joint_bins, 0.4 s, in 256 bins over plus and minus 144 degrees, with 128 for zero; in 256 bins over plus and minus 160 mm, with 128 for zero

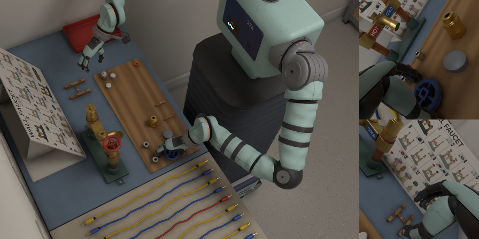R joints 63 74 -80 115 56 -54 81, 475 -251 146, 1 1 -100, 98 19 1, 45, tips 12 10 104, 21 68 105, 5 68 105. L joints 27 45 -64 117 30 -73 78, 359 119 11, 1 1 -100, -93 37 0, 70, tips 12 2 105, 20 -80 106, 5 -81 105. Torso joints 344. Base. Camera 813 695 1458, -32 -40 -86, -86 50 9

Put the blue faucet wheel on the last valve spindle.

128 128 128 128 128 128 128 142 128 128 128 128 128 128 128 128 128 128 128 128 128 128 128 128 201 129 128 128 128 136 128 128 129 128 128 128 128 128
